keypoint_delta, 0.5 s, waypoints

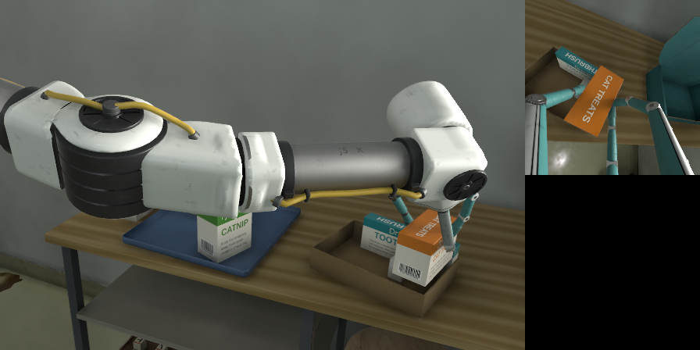R 317 381 699, 40 78 48, 78 -1 -63, 37, tips 0 -63 199, 5 2 198, -5 2 198. Base. Camera 510, 1 38 93, 100 -4 0

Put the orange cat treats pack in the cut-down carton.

R501538499504500498497500504t500524499i490484493m510485493
